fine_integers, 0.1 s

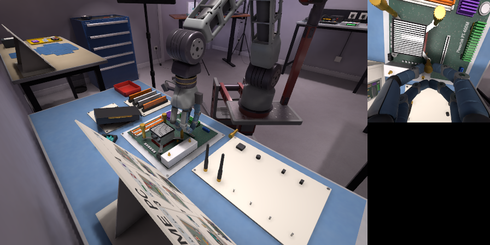R 682 -366 76, 0 0 -100, -83 56 0, 11, tips 18 -14 146, 18 13 147, -18 6 143, -18 -6 143. Base. Camera 1159 -365 439, -81 -1 -59, -1 100 -1
68242,-36560,7637,-14759,27667,15,1140,1777,-1397,14635,1842,1343,14650,-1842,571,14275,-1842,-590,14283,0,0,0

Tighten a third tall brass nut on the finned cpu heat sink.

68104,-36525,7637,-15834,27067,18,0,1777,-997,14535,1842,843,14450,-1842,371,14175,-1842,-390,14183,3,1,-2
